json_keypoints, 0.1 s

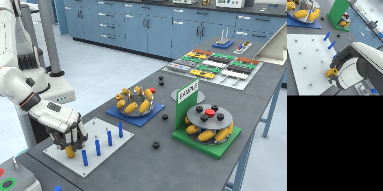R 687 8 54, 0 0 -100, 50 87 0, 21, tips 22 45 176, 34 86 178, 9 88 177, -14 57 91, -30 55 82. Camera 1399 -117 616, -75 45 -48, 53 85 -2
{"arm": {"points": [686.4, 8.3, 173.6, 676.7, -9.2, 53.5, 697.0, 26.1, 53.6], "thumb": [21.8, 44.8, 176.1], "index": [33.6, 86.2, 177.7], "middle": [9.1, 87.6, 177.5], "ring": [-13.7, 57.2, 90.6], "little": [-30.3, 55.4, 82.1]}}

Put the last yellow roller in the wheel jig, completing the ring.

{"arm": {"points": [686.3, 8.6, 190.3, 680.4, -2.4, 70.3, 693.2, 19.9, 70.4], "thumb": [22.6, 55.6, 173.4], "index": [32.7, 80.6, 176.0], "middle": [8.9, 82.7, 175.6], "ring": [-13.7, 57.2, 86.8], "little": [-29.2, 56.4, 78.3]}}
